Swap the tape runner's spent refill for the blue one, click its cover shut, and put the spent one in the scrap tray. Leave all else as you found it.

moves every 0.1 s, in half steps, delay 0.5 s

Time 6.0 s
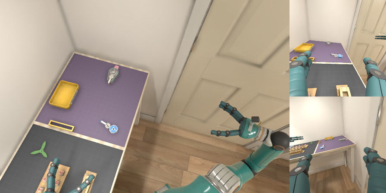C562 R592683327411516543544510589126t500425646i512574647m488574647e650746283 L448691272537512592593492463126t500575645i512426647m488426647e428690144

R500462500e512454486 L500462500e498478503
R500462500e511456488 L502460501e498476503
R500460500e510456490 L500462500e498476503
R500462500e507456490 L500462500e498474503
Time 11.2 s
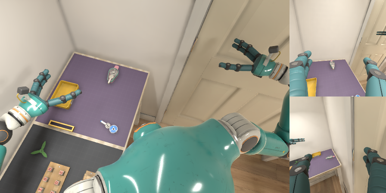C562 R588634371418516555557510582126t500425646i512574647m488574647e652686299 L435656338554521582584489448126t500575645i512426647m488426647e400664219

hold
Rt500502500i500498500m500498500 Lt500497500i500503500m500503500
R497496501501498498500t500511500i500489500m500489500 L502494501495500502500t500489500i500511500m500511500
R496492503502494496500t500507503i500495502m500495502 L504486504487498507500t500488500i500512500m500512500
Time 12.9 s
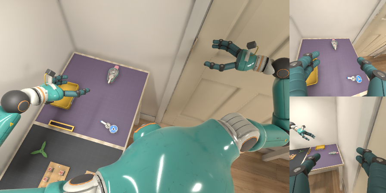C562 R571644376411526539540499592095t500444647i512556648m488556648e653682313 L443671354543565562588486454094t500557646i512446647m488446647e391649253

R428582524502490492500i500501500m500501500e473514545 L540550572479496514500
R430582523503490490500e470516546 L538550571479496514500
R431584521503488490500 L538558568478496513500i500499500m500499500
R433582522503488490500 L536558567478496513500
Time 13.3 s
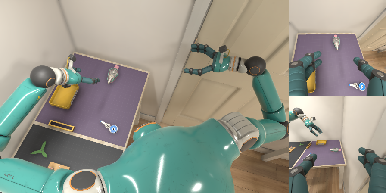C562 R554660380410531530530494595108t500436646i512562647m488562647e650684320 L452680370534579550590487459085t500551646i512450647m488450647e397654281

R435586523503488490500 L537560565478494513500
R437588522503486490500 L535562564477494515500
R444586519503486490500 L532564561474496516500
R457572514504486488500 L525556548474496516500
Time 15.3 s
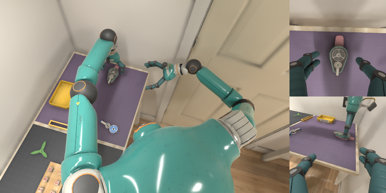C562 R518710391414550505497485599110t500436645i512563647m488563647e627695344 L471716405500600500596500472092t500555646i512446647m488446647e457652331

L500522500t500496500i500512500m500512500
L502516501t500497500i500512500m500512500
L500508500t500495500i500512500m500512500
L500504500t500489500i500511500m500512500
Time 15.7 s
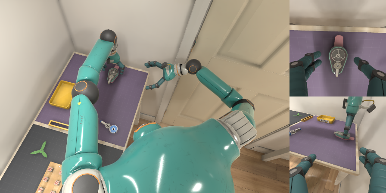C562 R518710391414550505497485599110t500436645i512563647m488563647e627695344 L472718405500600500596500472073t500545646i512455647m488455647e458653332

Lt500488500i500505500m500505500
Lt500499500i500501500m500501500
R500500500 Lt500487497i500512497m500511497
R498500499 L500500500t500473491i500523492m500523492
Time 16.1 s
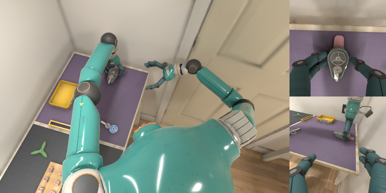C562 R518710391414550505497485599110t500436645i512563647m488563647e627695344 L472722405500600499596500472054t500540646i512469647m488469647e460655332

R491500500500502500500 L497494496500506500500t500462485i500530488m500530488
R479500501501506498500 L495488488500514500500
R453504504501508498500 L487486469500520500500t500463485i500531488m500531488
R427506508500510500500 L481488453500522500500
R410508511500510500500 L474490440500522500500i500530489
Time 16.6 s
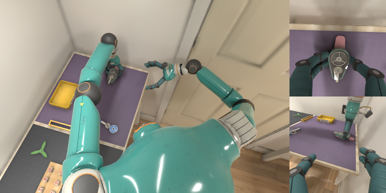C562 R518710391414550505497485599110t500436645i512563647m488563647e627695344 L472722405500600500596500472046t500536646i512472647m488473647e460655332

R403508512499508497500 L473492433498520499500
R399510510499508497500e403528525 L474498431498520499500
R394510510501510498500 L474500431498520499500
R396510511501510498500 L474506431498522499500
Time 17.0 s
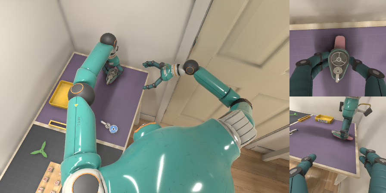C562 R511711391414551509501484599110t500436645i512563647m488563647e620698347 L470720400500600500592500461044t500534645i512473646m488473646e446656328

R401508511501512498500 L475512434500524500500
R423508506499510497500 L481514448500524500500
R456502503500508500500 L490512470498520499500
R485500504500506500500 L496508489498512499500
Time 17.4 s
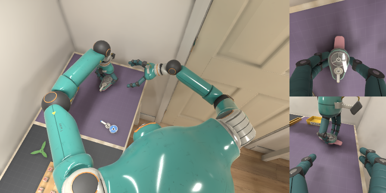C562 R490713394415551514507485599110t500436645i512563647m488563647e600703353 L464719386500600500585500448044t500534645i512473646m488473646e428658319

hold
R500500500 L500500500
hold
hold
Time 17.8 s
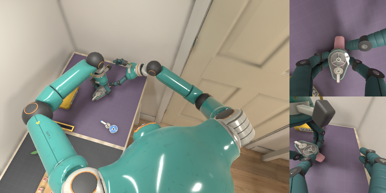C562 R471714395417553520513484598110t500436645i512563647m488563647e584705354 L459721374500600500575500434044t500534645i512473646m488473646e418659311

R500504500
R498518499500498500500
R495532497500494500500
R493534496500492500500
R493526496500492500500
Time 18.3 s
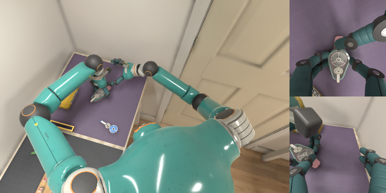C562 R470714396418553522516484598110t500436645i512563647m488563647e583705354 L459722373500600499573500432044t500534645i512473646m488473646e418659311

R495520497
R498518499 L500500500
R501516498
R502518501
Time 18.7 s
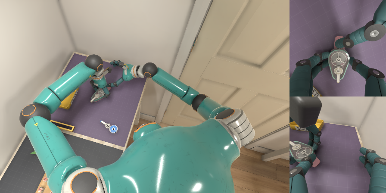C562 R469719395417553519512484598110t500436645i512563647m488563647e583706353 L459722373500600499573500432044t500534645i512473646m488473646e418659311

R502524501
R502530501
hold
hold
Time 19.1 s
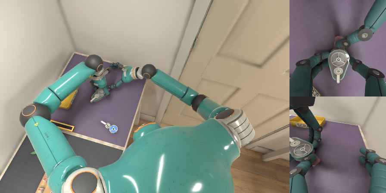C562 R468722395416552517510485598110t500436645i512563647m488563647e583706353 L459722373500600499573500432044t500534645i512473646m488473646e418659311

hold
hold
R501528498
R501530498 L499496502501502498500
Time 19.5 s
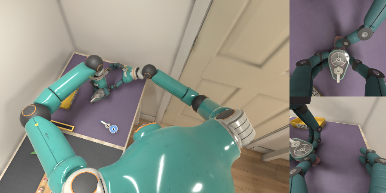C562 R468723395415551515510487599110t500436645i512563647m488563647e583706353 L459722373499600500573500432044t500534645i512473646m488473646e418659310

R500532500t500500501 L499494502506502492500
L497490501513500487500
R501532498 L498486499517500484500e470514462
L498490499517500484500
L499488502513500487500
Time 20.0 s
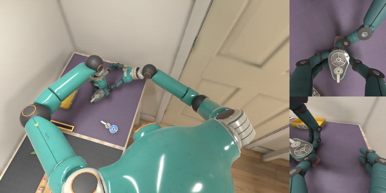C562 R468723395415551515510488599109t500436645i512563647m488563647e583706353 L459722373499600500573500432044t500534645i512473646m488473646e418659310

Rt500498500 L497486501509500491500
L497484501
R502530501 L497482501
R502520501 L496478503497500501500
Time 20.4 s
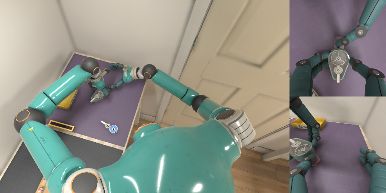C562 R468723395415551514510489599109t500437646i512563647m488563647e583706353 L459720373508599510573501431044t500534645i512473646m488473646e412662303

R500506500 L496478503494500504500
R500492500t500498500 L500480504490500506500
R500482500 L501484503489500508500
R502482501507500499500 L502490501495500506500
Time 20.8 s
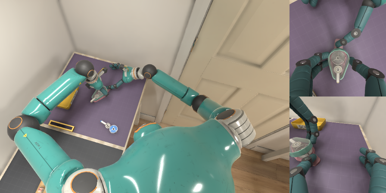C562 R468723395415551514510489599109t500437646i512563647m488563647e583706353 L459717373513598515573501431044t500534645i512473646m488473646e410661301

Rt500501500 L500498500498500504500
R500500500
hold
hold
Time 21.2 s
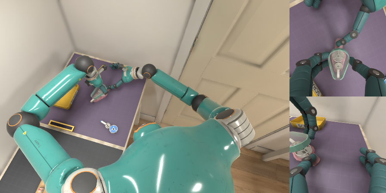C562 R468722395417553516510487599110t500435646i512563647m488563647e583706353 L459713373510599510573500431044t500534645i512473646m488473646e412658305

hold
R501502498 L501502498
L501504498
hold
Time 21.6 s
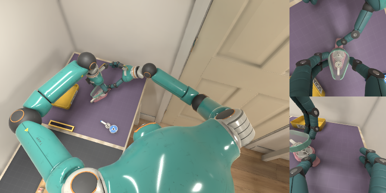C562 R468720395417552517510484598110t500436646i512563647m488563647e583705353 L459712373508599509573500431044t500534645i512473646m488473646e413657305

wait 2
Rt500508500i500492500m500492500 L497492496504496496500
R500502500501498498500t500511500i500488500m500488500 L492482489512494490500
R496492494503490495500t500510500i500489500m500489500 L479464471518490487500
R492482485504480488500t500507500i500488500m500488500 L466452452523488485500
R484474470505474485500i500488500m500488500 L456442436524488483500
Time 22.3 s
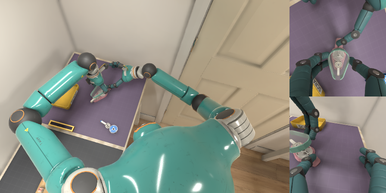C562 R468720395417552517510484598110t500436646i512563647m488563647e583706353 L459712373508599509573500431044t500534645i512473646m488473646e413657305

R477476453506470483500t500505500i500495500m500495500 L448444425522488482500
R470478438506470483500t500507500i500495500m500495500 L444446420521488484500
R465482431506470483500t500508500 L445450419521490486500
R462490425507470481500i500492500m500492500 L444456420521490484500
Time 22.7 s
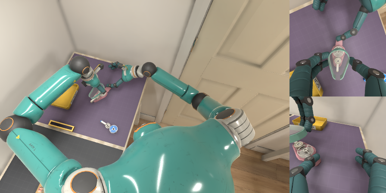C562 R468718393418556512502482598085t500447646i512550647m488550647e582703357 L455705368515596522577502437044t500534645i512473646m488473646e403656293

R463498426507468481500t500499500i500499500m500499500 L446466424522488482500
R468506435505468480500t500505499i500497499m500497499 L454480435522488482500
R475512452504468482500t500502500i500502500m500502500 L466494452521488484500
R485512472504474487500 L479502474518490487500
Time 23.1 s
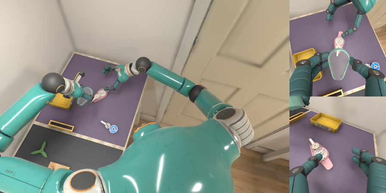C562 R462714381424565498479479595070t500455646i512542647m488542647e575697363 L444693352524589539583503444044t500534645i512473646m488473646e392649264

R492510489504484491500t500499500 L491506491513494491500
R497506496503492495500
hold
R500500500 L500502500
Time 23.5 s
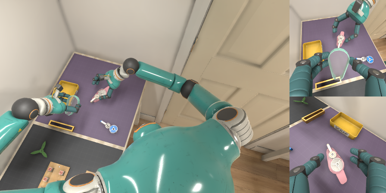C562 R455715367436576485454479586063t500459646i512539646m488539646e564691365 L434688338530577556588500452044t500534645i512473646m488473646e393632235

hold
R499502502
hold
hold
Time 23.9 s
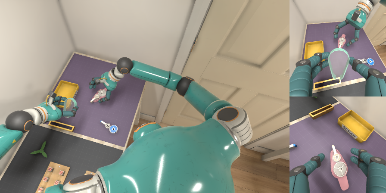C562 R454716365441579481446479582065t500458646i512540647m488540647e561689366 L433689337532573561589500454044t500534645i512473646m488473646e395627231

hold
hold
hold
L500498500
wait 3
R499508497498498499500t500508500i500492500m500492500
R497516496498496499500t500512500i500488500m500488500
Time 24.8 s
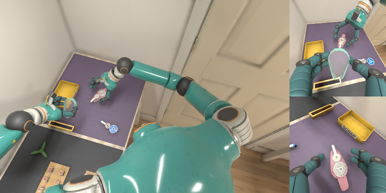C562 R454717365441579481447479582065t500458646i512540647m488540647e561689366 L433689337532573561589500454044t500534645i512473646m488473646e395627231

R497522496t500512500i500488500m500488500
R499524497t500512500i500488500m500488500
R500520500t500512500i500487500m500487500
R500516500t500513500i500487500m500487500
Rt500507500i500495500m500495500
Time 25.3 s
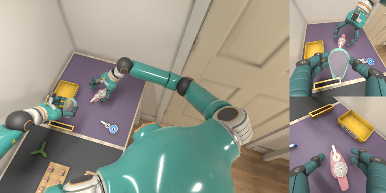C562 R454718365442579480446480582058t500462646i512537647m488537647e560689366 L433689337532573561589500454044t500534645i512473646m488473646e395627231

R500504500t500505499i500496499m500496499
Rt500506497i500495498m500494498
Rt500507497m500493498
Rt500508497i500495498m500492497
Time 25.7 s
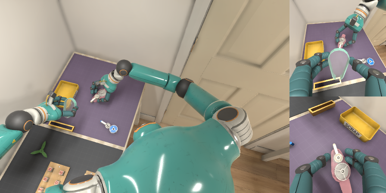C562 R454722365442579480445480581027t500477646i512522647m488522647e560691364 L433689337532573561589500454044t500534645i512473646m488473646e395627231

Rt500504499i500498500m500493498
R500496500t500503499i500500501m500494498
R500490500
R500486500i500501500
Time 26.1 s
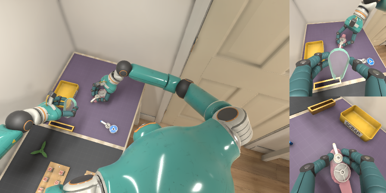C562 R454723365442579480445480581017t500483645i512515646m488519647e560691364 L433689337532573561589500454044t500534645i512473646m488473646e395627231

R500484500
R500476500
R500466500
R500462500e497480514
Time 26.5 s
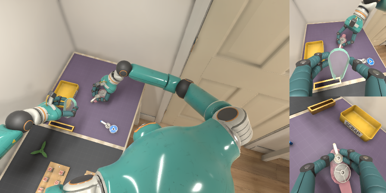C562 R454722365442579480445480581015t500483645i512513646m488519647e560691365 L433689337532573561589500454044t500534645i512473646m488473646e395627231

R500466500
R500482500
R500494500
hold
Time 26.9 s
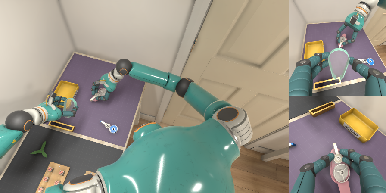C562 R454718365442579480445480581015t500483645i512513645m488519647e560689366 L433689337532573561589500454044t500534645i512473646m488473646e395627231

hold
hold
R501512498504500500500
R499526497509500500500
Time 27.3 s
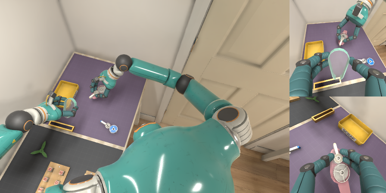C562 R454712365442579480445480581015t500483645i512513645m488519647e560686368 L433689337532573561589500454044t500534645i512473646m488473646e395627231

R499534497
R500534500
R502530501
R500524500
R500516500
R500512500
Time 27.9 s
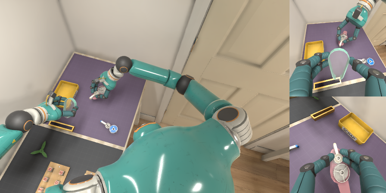C562 R454716365442579483445477580015t500483645i512513645m488519647e560688367 L433689337532573561589500454044t500534645i512473646m488473646e395627231

hold
hold
hold
hold
